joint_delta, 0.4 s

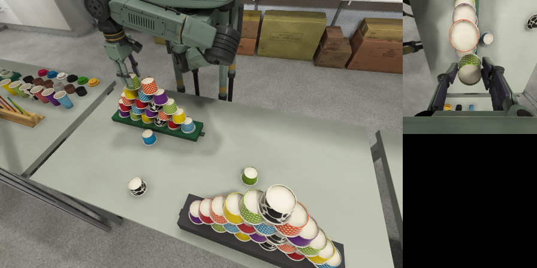R joints -51 118 51 118 -135 -106 7, 503 -113 1091, 1 0 -100, 100 -1 1, 51. Torso joints 607. Base. Camera 994 373 1517, -57 -26 -78, -33 94 -7

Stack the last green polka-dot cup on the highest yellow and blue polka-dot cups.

R496496493519491507485499
